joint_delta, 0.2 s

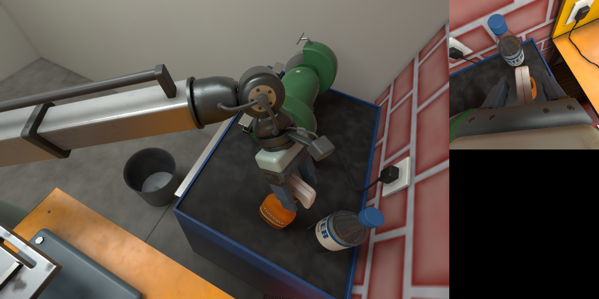R joints 60 105 236 241 -28 -76 -136, 486 -952 1091, -16 -62 -77, -97 25 0, 66. Camera 268 -871 1488, 49 20 -85, 46 -89 6

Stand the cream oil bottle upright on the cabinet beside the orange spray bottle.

R493514498498498485500500
